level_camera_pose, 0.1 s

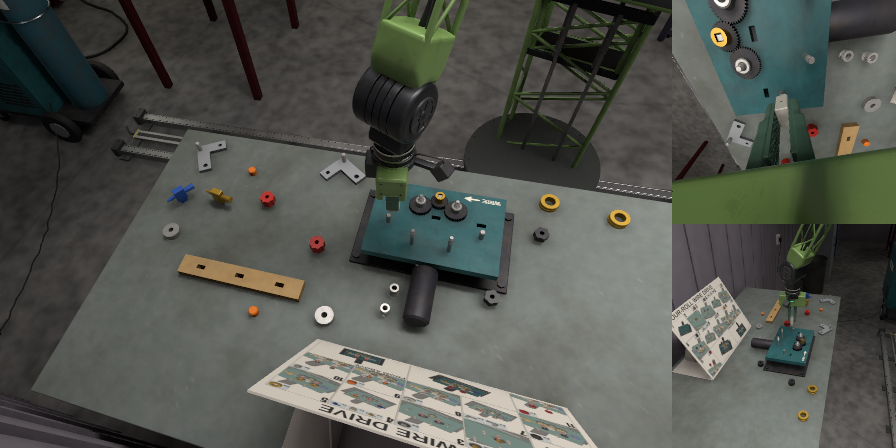R 38 678 468, 0 100 -1, -15 -1 -99, 13. Base. Camera 1648, -8 84 54, 100 10 0
R509669367500600499485499401013 B500500500

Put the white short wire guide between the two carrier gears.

R522671368500600500477500403006
